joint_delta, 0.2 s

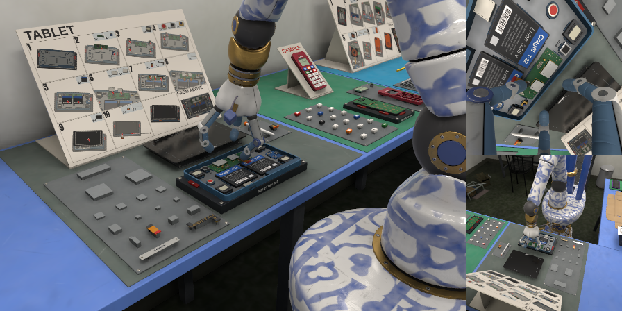R joints -6 23 -15 119 21 28 -31, 503 -41 43, 22 4 -98, 97 10 22, 66, tips 0 -40 143, 36 21 145, -36 21 144. Torso joints 413. Base. Camera -84 497 419, 65 -61 -45, -68 -73 -1

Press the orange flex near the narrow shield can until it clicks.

R506505508505510485490502t500498501i500500500m500500500 B500500500
